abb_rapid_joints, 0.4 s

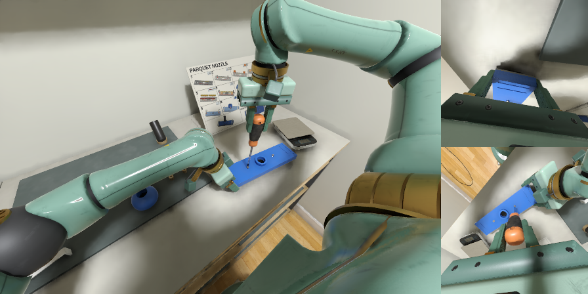R joints 149 72 -111 128 156 -123 129, 385 -317 217, 0 -1 -100, 52 86 0, 31. L joints 90 -14 -90 77 101 -76 14, 400 -241 26, -7 -43 -90, 99 -15 0, 79. Torso joints 213. Base. Head -37 44. Camera 188 -49 450, 57 -43 -70, -60 -80 0
T_ROB_R: MoveAbsJ [148.7,72.4,-111.2,127.9,155.9,-123.3,128.7], vmax, fine, tool0;
T_ROB_R: g_MoveTo 30.9;
T_ROB_L: MoveAbsJ [90.3,-14.2,-90.2,77.5,101.4,-76.5,13.9], vmax, fine, tool0;
T_ROB_L: g_MoveTo 79.4;
Set_torso [213.2];
Set_base [0.0,0.0,0.0];
Set_head [-36.8,44.2];

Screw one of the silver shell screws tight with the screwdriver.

T_ROB_R: MoveAbsJ [139.5,73.6,-101.0,127.4,157.8,-128.2,80.0], vmax, fine, tool0;
T_ROB_R: g_MoveTo 21.9;
T_ROB_L: MoveAbsJ [90.2,-14.2,-90.2,77.4,101.3,-76.4,13.8], vmax, fine, tool0;
T_ROB_L: g_MoveTo 69.4;
Set_base [-0.2,-0.2,0.0];
